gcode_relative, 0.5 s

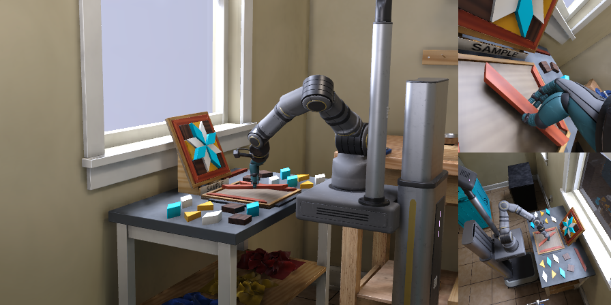R 410 4 45, 0 0 -100, 48 -88 1, 20, tips 13 22 105, 18 54 106, 4 55 105. Base. Camera -568 1890 527, 49 -85 -17, -87 -50 1

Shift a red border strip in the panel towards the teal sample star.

G91 G1 X34.5 Y-0.1 Z-0.4 A0.3 B0.2 C20.8 S5.8
